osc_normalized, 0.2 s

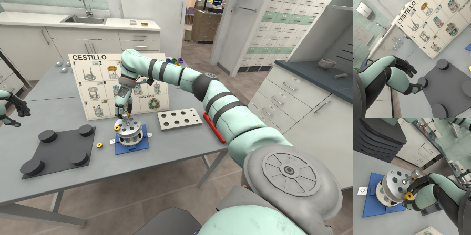R 542 -137 116, 0 1 -100, -50 86 1, 22, tips 13 22 105, 20 56 105, 5 57 106. L 587 136 202, 0 0 -100, -94 34 0, 28, tips 13 -19 105, 20 -59 106, 5 -60 106. Base. Camera 142 -52 495, 52 -47 -71, -60 -79 9

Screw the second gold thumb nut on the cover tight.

[0.000, 0.000, 0.000, 0.000, 0.000, 0.000, 0.63, 0.004, 0.032, -0.006, 0.000, -0.026, 0.000, 0.000, -0.038, -0.006, 0.000, 0.000, 0.000, 0.000, 0.000, 0.000, 0.31, 0.000, 0.000, 0.000, 0.000, 0.000, 0.000, 0.000, 0.000, 0.000, 0.000, 0.000, 0.000]
